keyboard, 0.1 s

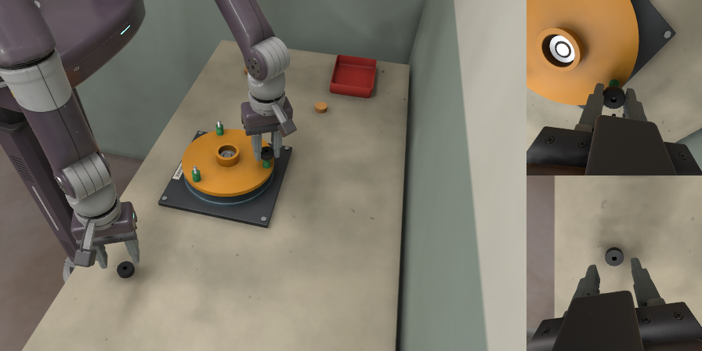R -266 677 435, 0 100 0, 98 0 19, 47. L 6 635 672, 0 100 0, 97 0 25, 31. Base. Camera 737, 0 73 69, 100 0 0

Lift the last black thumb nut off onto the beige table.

L> r2 w1 q2 x30
